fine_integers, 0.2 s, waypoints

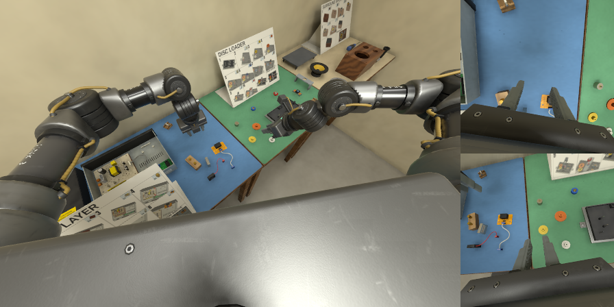R 489 -233 175, 47 33 -82, 58 -82 0, 22. L 572 74 119, 24 1 -97, 30 -95 7, 52. Base. Camera 114 -11 701, 47 -8 -88, -17 -99 0
48880,-23331,17479,-27017,-8558,-8575,2229,57220,7438,11912,30534,4744,3784,5243,0,0,0

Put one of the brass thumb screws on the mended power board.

48882,-23298,17481,-27020,-8558,-8574,2229,56522,7848,11700,30482,5428,3494,2543,0,0,2
